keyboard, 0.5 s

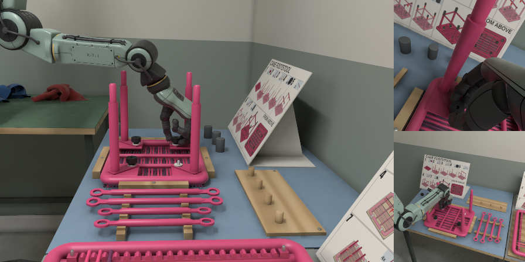R -50 317 1080, -15 97 21, 99 15 -1, 17, tips 19 38 148, 31 73 150, 8 74 149, -13 48 76. Base. Camera 372, 1 27 96, 100 -3 0

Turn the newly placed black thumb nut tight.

> a1 r1 w1 e20 x15 thumb 2 4 -2 index 0 -2 1 ring 0 1 -5
